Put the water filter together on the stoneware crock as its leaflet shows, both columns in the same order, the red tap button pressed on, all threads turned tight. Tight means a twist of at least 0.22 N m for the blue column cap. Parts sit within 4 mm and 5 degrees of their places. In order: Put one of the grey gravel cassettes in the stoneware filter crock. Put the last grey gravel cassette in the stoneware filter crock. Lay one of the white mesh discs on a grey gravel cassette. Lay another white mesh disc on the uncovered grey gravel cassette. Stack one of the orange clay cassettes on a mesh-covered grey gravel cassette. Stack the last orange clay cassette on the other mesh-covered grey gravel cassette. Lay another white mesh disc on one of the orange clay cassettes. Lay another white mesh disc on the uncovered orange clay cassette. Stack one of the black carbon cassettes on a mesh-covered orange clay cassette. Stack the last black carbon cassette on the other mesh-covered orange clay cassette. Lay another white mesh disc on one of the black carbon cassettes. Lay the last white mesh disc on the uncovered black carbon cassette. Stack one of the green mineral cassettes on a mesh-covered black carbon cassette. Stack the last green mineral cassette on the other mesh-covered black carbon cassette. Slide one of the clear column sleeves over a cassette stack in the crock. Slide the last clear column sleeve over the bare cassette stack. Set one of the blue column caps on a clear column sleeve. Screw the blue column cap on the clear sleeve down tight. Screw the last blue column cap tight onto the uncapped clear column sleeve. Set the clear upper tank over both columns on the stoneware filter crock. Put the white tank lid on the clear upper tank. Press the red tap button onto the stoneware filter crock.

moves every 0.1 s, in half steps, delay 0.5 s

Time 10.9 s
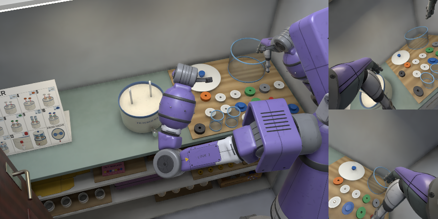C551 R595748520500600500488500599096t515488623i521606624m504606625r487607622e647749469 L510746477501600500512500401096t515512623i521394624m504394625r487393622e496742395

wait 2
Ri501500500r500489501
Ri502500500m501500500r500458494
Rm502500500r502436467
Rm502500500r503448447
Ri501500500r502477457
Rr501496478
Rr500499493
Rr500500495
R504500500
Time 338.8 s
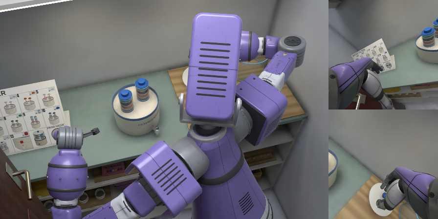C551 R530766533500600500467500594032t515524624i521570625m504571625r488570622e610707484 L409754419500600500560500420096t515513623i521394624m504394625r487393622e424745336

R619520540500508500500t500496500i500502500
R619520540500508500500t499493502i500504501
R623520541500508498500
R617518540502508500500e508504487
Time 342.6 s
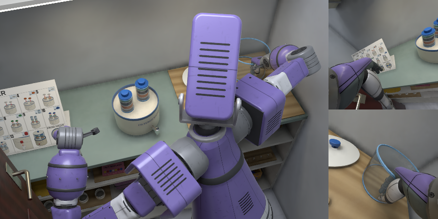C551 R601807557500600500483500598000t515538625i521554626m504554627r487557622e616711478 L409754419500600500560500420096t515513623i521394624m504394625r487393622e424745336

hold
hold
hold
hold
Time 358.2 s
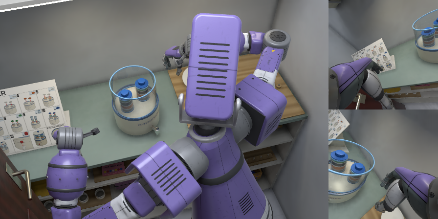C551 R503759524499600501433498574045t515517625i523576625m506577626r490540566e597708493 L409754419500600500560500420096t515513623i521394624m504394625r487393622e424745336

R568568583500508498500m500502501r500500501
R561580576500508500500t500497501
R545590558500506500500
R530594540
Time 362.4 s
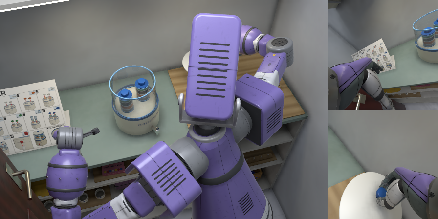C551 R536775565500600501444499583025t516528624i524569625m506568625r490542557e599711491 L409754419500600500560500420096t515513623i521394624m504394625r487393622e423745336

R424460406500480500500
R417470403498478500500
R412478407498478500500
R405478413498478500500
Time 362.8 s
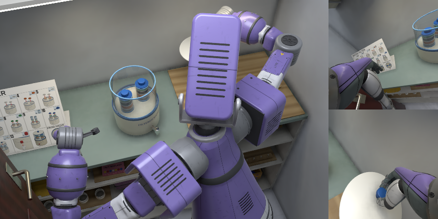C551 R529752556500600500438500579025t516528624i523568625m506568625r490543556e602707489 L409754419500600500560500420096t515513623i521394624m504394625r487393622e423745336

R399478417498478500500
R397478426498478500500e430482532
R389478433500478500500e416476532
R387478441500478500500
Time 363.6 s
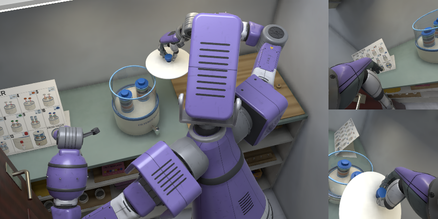C551 R489740519500600500417500556025t516528624i523568625m506568625r490543556e584701498 L409754419500600500560500420096t515513623i521394624m504394625r487393622e424745336

R441532468500492502500
R471528482
R491516495
R498506500
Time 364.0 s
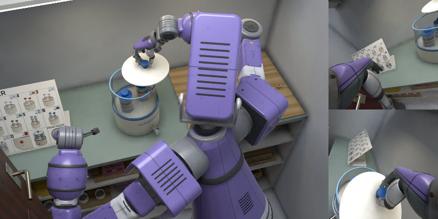C551 R465739508501600500410501543025t516528624i523569625m506568625r490543556e561700502 L409754419500600500560500420096t515513623i521394624m504394625r487393622e424745336

hold
hold
R504504499500500502500
R506510499501500504500
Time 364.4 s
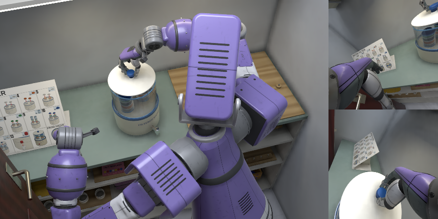C551 R456745503500600500408500539025t516528624i523569625m506568625r490543556e553701502 L409754419500600500560500420096t515513623i521394624m504394625r487393622e423745336

R506514501t500520494i499490497
R502514500
R500514500
R500512498
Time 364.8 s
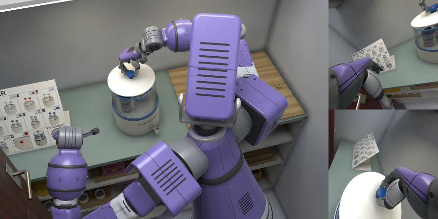C551 R456745503500600500408500539025t516528624i523569625m506568625r490543556e554702502 L408754419500600500560500420096t515513623i521394624m504394625r487393622e424745336

R500506500
hold
hold
hold
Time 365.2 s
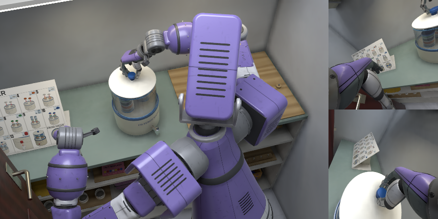C551 R457749503498600500408499539025t515528624i524568625m506568625r490543556e555703502 L409754419500600500560500420096t515513623i521394624m504394625r487393622e424745336

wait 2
Re498522500
Re496548501
Re492560497
Re489564493
Re487562492
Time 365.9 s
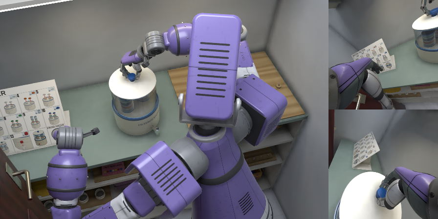C551 R457750503498600500408499539025t515528624i524568625m506568625r490543556e555704502 L409754419500600500560500420096t515513623i521394624m504394625r487393622e424745336

Re484564488
R498500498t502520494e480564485
R498500498502498500500e475562481
R500500500e475560477
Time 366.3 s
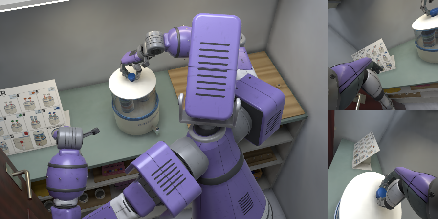C551 R457749503498600500408499539025t515528624i524568625m506568625r490543556e554716502 L409753419500600500560500420096t515513623i521394624m504394625r487393622e424745336

Re470562472
Re465560469
Re461558465
Re458552463
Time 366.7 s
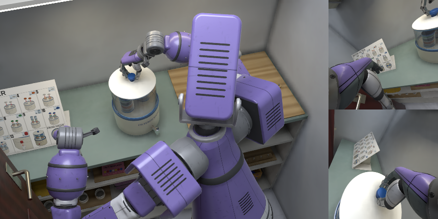C551 R457750503498600500408498539025t515528624i524568625m506568625r490543556e550729499 L409754419500600500560500420096t515513623i521394624m504394625r487393622e423745336

Re470534474
hold
hold
Rt502519494m499490496
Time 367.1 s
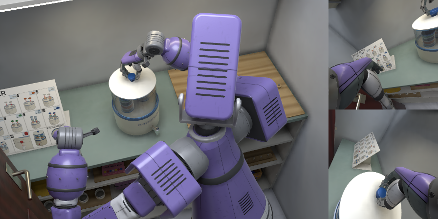C551 R457750503498600500408498539025t515528624i524568625m506568625r490543556e543742492 L409754419500600500560500420096t515513623i521394624m504394625r487393622e424745336

R500500500t501509498i499495499m500495498
Rt500499500i500501500m501500500
Rm501501500
Rt500499500i500502500m500502500
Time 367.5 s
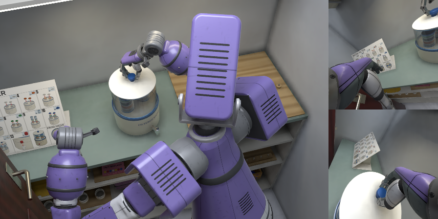C551 R457750503499600500408499539025t515527624i524568625m506568625r490543556e539747489 L409754419500600500560500420096t515513623i521394624m504394625r487393622e423745336

Rt500499500i500502500m500502500
Rt500497500i500503500m500503500
Rt500496500i500503500m500504500
Rt500496500i500501500m500502500r500500501
Rt500497500r500499505
hold
R500490500r500499505
R500474500t500501500m500499500r500499506
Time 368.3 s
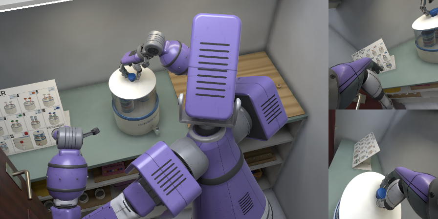C551 R457750503499600501408498539034t515523624i524573625m507572625r490543556e539746489 L409754419500600500560500420096t515513623i521394624m504394625r487393622e423745336

R516454502500504500500t500505500i500496500m500495500r500499505
R545442506502508498500
R578466511501510496500t500502500i499500500m500499500e558476526
R603508514503514495500t500507499i499497500m500497499r500500499e600498520
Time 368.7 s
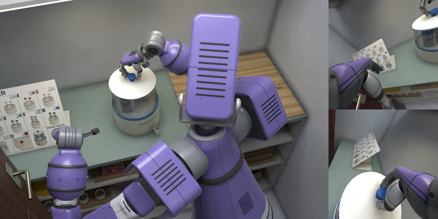C551 R457749503499600501408498539037t515520624i524573625m507573625r490541561e539746489 L409754419500600500560500420096t515513623i521394624m504394625r487393622e423745336

R617540516503516495500t500501500i500499500m500499500r500499500
R619550515503516495500t500504499i500498500m500497499r500500499
R619548515503518493500t500498500m500501500r500500501
R619550515503518493500t500498500
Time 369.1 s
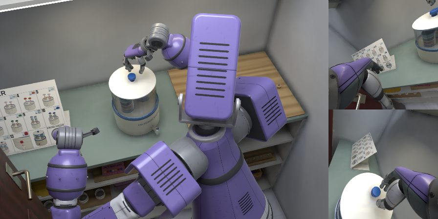C551 R466739504500600502410499543029t515525624i524570625m507569625r490540566e543741493 L408754419500600500560500420096t515513623i521394624m504394625r487393622e423745336

R617550516501516494500
R619550515503516493500
R617548516503516495500e611506432
R615546514503516495500e585530415
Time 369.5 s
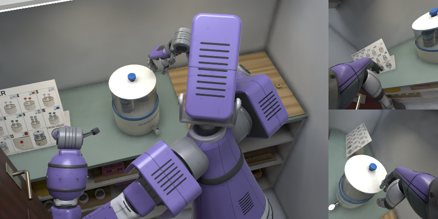C551 R492749508503600505416500555025t515528624i523568625m507567625r490540565e571746491 L408754419500600500560500420096t515513623i521394624m504394625r487393622e423745336

R615548516503518493500e570536407
R615548516503518493500e557534405
R618552518503518493500
R622552517505518493500
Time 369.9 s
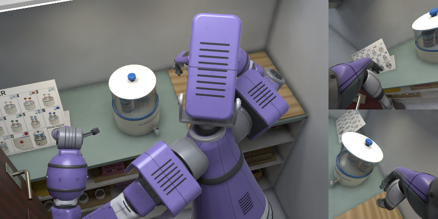C551 R517759511506600507423501564027t515526624i523568625m507568625r490540566e598745480 L409754419500600500560500420096t515513623i521394624m504394625r487393622e423745336

R622550517505518493500
R619552515503518493500
R622552517503518493500
R618550518503518493500
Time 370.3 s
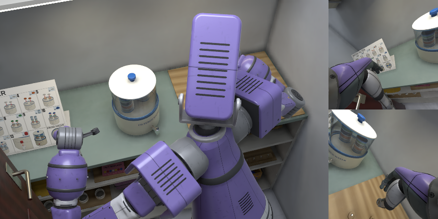C551 R543770515511599508432501574028t515526624i523568625m507568625r490540566e611753458 L409754419500600500560500420096t515513623i521394624m504394625r487393622e423746336

R617550516503518493500
R619550515505518493500
R617552516505516495500
R617558516503516495500
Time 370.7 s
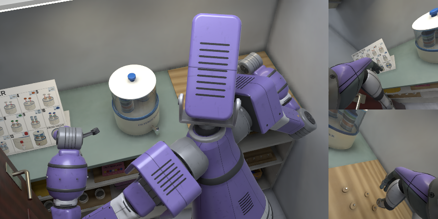C551 R569780519515598510443501582028t515526624i523568625m507568625r490540566e617757438 L409754419500600500560500420096t515513623i521394624m504394625r487393622e423745336

R607562515503516495500
R595568513503512495500
R572564510501508496500
R541548506502504498500
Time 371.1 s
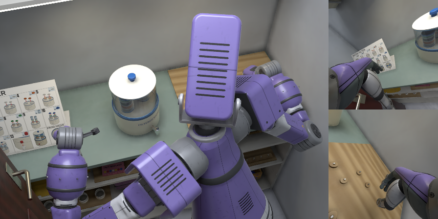C551 R595791522520597510453501589028t515526624i523568625m507568625r490540566e618758428 L409754419500600500560500420096t515513623i521394624m504394625r487393622e423745336

R519530503
hold
hold
R498500500
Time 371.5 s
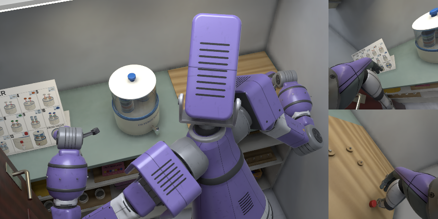C551 R616804525524597509462500592028t515526624i523568625m507568625r490540566e617758425 L409754419500600500560500420096t515513623i521394624m504394625r487393622e423745336

hold
hold
R500510500
R500520498
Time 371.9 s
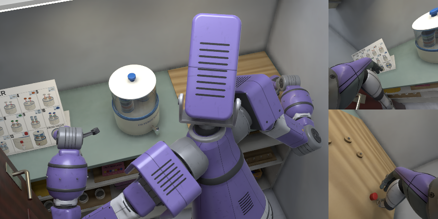C551 R619808525524596510462500593028t515526624i523568625m507568625r490540566e617759426 L409754419500600500560500420096t515513623i521394624m504394625r487393622e423745336

R500530498
R500534500
R500530500
R500522500t500502500i500498500m500498500
R500512500t500504500i500496500m500496500
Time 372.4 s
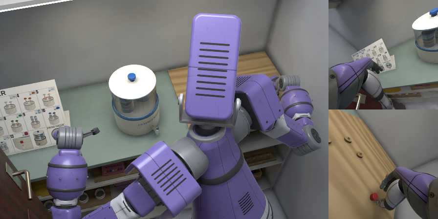C551 R619810525524596510462500593028t515526624i523568625m507568625r490540566e616760425 L409754419500600500560500420096t515513623i521394624m504394625r487393622e423745336

R500506500
Rt500503500i500496500m500496500
Rt500503500i500496500m500496500
Ri500496500m500496500
